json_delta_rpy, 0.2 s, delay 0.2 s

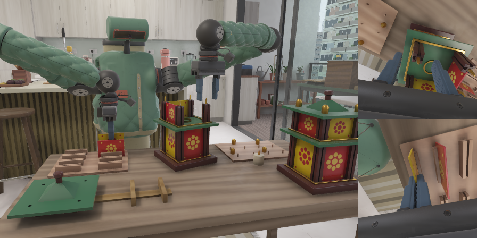R 516 -105 836, 0 0 -100, 100 -6 0, 2. L 676 221 1000, -1 -1 -100, 25 -97 0, 53. Camera 1490 -108 1115, -94 26 -22, 27 96 1

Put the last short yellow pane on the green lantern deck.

{"right": {"position": {"x": 3.1, "y": 4.3, "z": 44.5}, "grip": 0.00}, "left": {"position": {"x": 9.1, "y": 24.1, "z": -10.1}, "rotation": {"roll": -0.3, "pitch": 0.1, "yaw": 7.4}}}
